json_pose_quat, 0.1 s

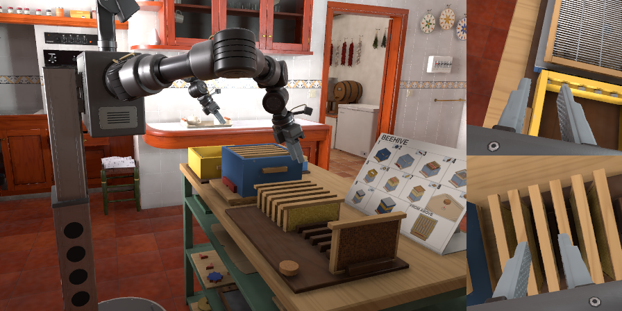R 556 -462 211, 42 -5 -91, -12 -99 0, 31. L 630 267 236, 61 -8 -79, -13 -99 0, 30. Base. Camera -128 -1323 470, 45 86 -23, 89 -46 1
{"right": {"position": [0.556, -0.462, 0.211], "rotation": [0.014, 0.975, -0.059, 0.215], "gripper": 0.031}, "left": {"position": [0.630, 0.267, 0.236], "rotation": [0.022, 0.943, -0.063, 0.325], "gripper": 0.030}, "base": [0.000, 0.000, 0.000]}

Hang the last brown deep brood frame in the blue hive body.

{"right": {"position": [0.547, -0.520, 0.210], "rotation": [0.016, 0.974, -0.059, 0.217]}, "left": {"rotation": [0.022, 0.943, -0.064, 0.326]}}
